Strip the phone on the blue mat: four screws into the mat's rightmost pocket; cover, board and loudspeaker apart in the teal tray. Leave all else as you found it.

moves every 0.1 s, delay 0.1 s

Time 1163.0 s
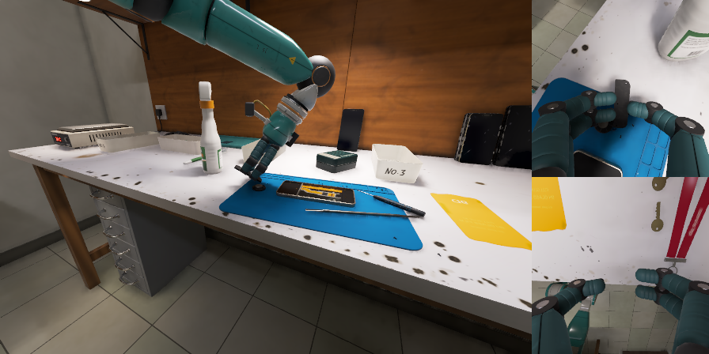C520 R604520276502600499594498466035t500473629i512526630m488526630e627478208 L490535352442582498499502600013t500517629i512487631m488487631e456457340 E534521

L497501499500492501500
L499502500
hold
L500501500
hold
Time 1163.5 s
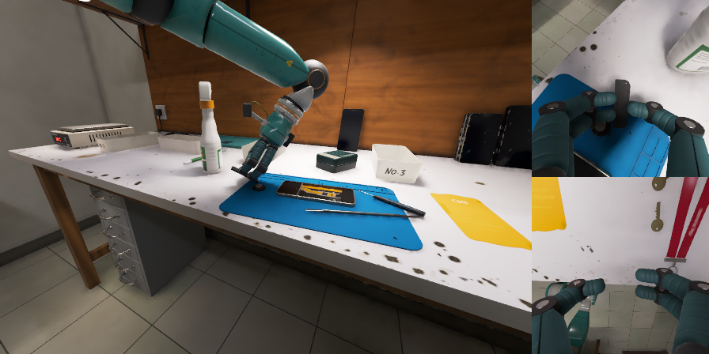C520 R604520276502600499594497466035t500473629i512526630m488526630e627478208 L489535352442581491487502599013t500517629i512487631m488487631e456458340 E534521

hold
L500501500
L501502499
L501502499
L501501499
L500501498
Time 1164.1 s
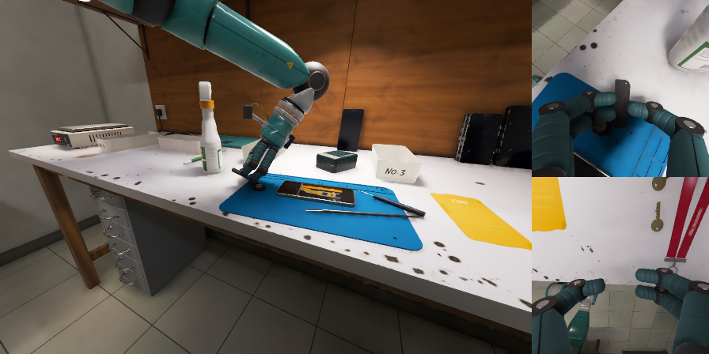C520 R604520276502600499594497466035t500473629i512526630m488526630e627478208 L489536352442581491487502599013t500517629i512487631m488487631e456458340 E534521

L500501497
L500500497
L500500497
L501500497
L501500497
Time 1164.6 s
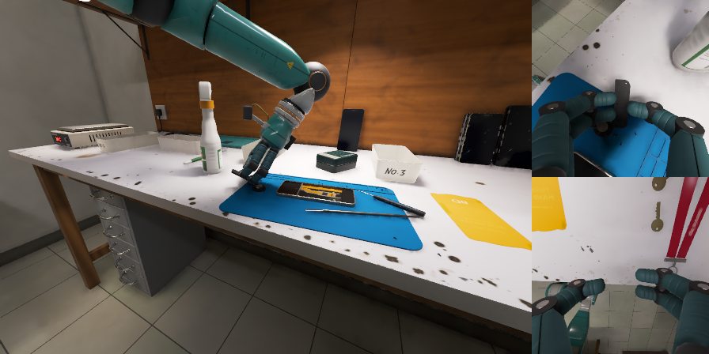C520 R604520276502600499594497466035t500473629i512526630m488526630e627478208 L489536350442581491487502599013t500517629i512487631m488487631e456458340 E534521

hold
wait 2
L501500500
hold
L502501500
L503501501
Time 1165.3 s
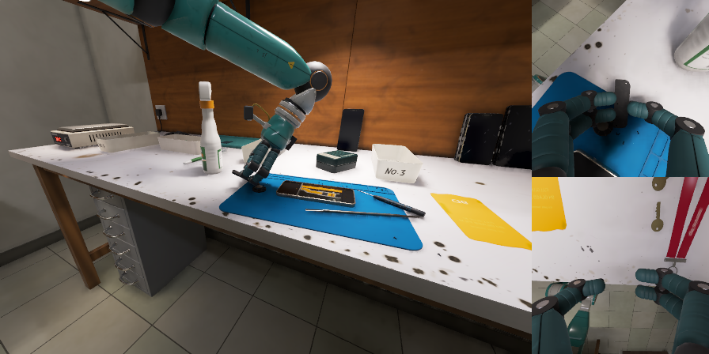C520 R604520276502600499594497466035t500473629i512526630m488526630e627478208 L490536350442581491487502599013t500517629i512487631m488487631e456458340 E534521

L504500501
L504500501
L504500501
L505500501
L505500501
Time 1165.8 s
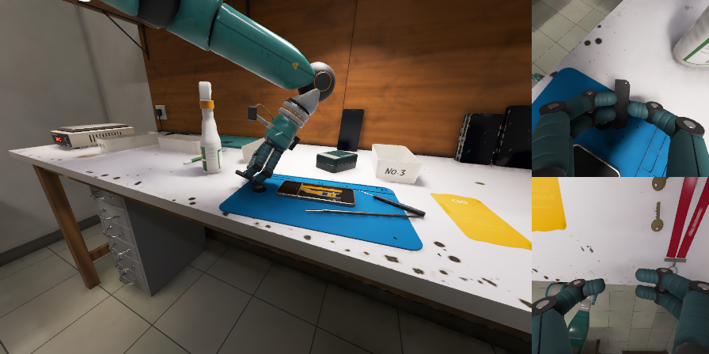C520 R604520276502600499594497466035t500473629i512526630m488526630e627478208 L491536350442581491487502599012t500517629i512488631m488487631e458459340 E534521

L505500501
L503500501m500502499
hold
hold
hold
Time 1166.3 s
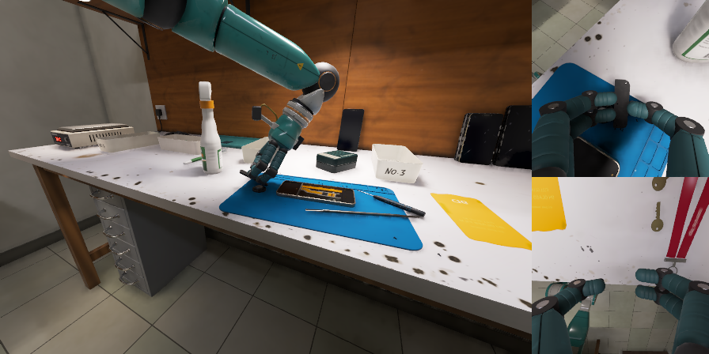C520 R604520276502600499594497466035t500473629i512526630m488526630e627478208 L493536350442581491487502599012t500517629i512488631m488487631e460459340 E534521

L501500499500493500500
L502500498500487500500
L502500497500485500500
L502500497500484500500
L502500498500484500500
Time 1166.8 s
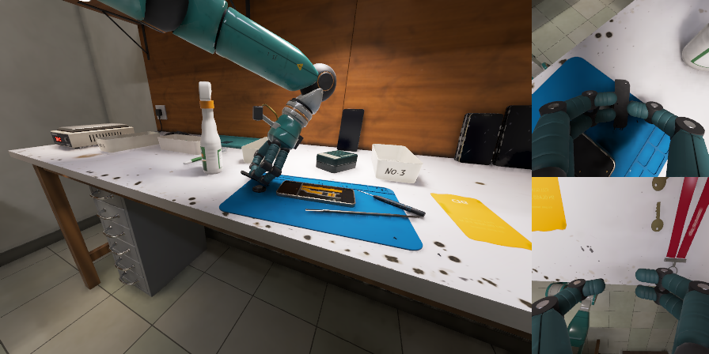C520 R604520276502600499594497466035t500473629i512526630m488526630e627478208 L494536349444581482473502596012t500517629i512488631m488487631e460460340 E534521

L503500498500484500500
L503500498500484500500e500500500
L503500498500485500500
L503500498500485500500
L503500498500485500500
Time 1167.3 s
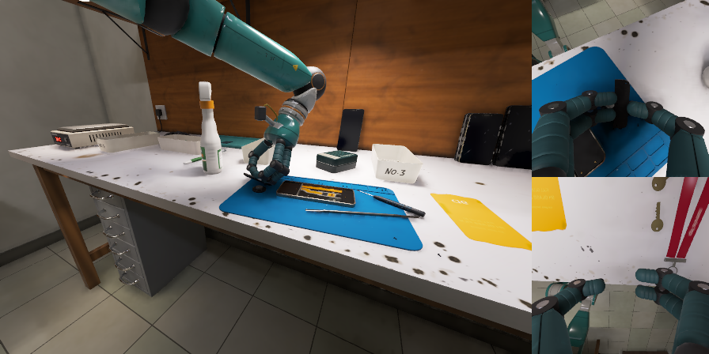C520 R604520276502600499594497465035t500473629i512526630m488526630e627478207 L496536348452581467445502584012t500517629i512488631m488487631e460462340 E534521

L502500499500490500500
hold
hold
hold
L499500500
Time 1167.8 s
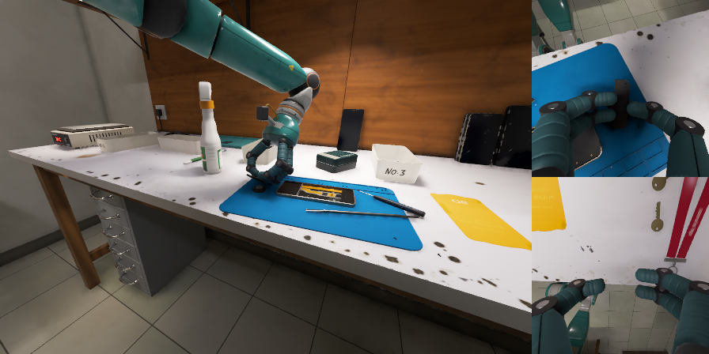C520 R604520276502600499594497466035t500473629i512526630m488526630e627478208 L497536347457581460434502575012t500517629i512488631m488487631e459462340 E534521

L499500499
L501500498
hold
L503500501
L504500503
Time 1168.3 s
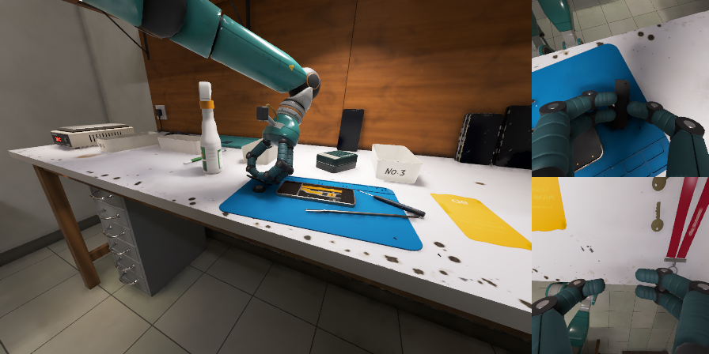C520 R604520276502600499594497466035t500473629i512526630m488526630e627478208 L497536347457581460434502575012t500517629i512488631m488487631e459462340 E534521

L505500504
L505500503
L505500503
L505500504
L505500504
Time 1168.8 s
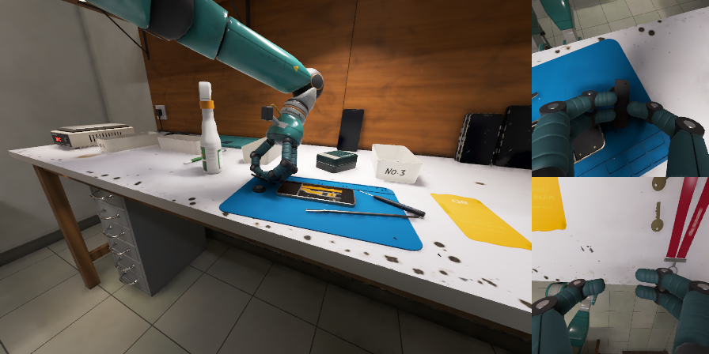C520 R604520276502600499594497466035t500473629i512526630m488526630e627478208 L499536348457581460434502575012t500517629i512488631m488487631e462463339 E534521

L505500504
L504500504
L504500503
L503500502
hold
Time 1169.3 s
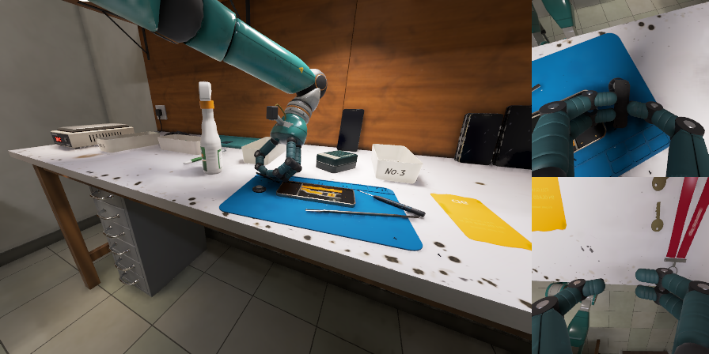C520 R604520276502600499594497466035t500473629i512526630m488526630e627478208 L502536350457581460434502575012t500517629i512488631m488487631e465464339 E534521

hold
hold
hold
hold
L499499499
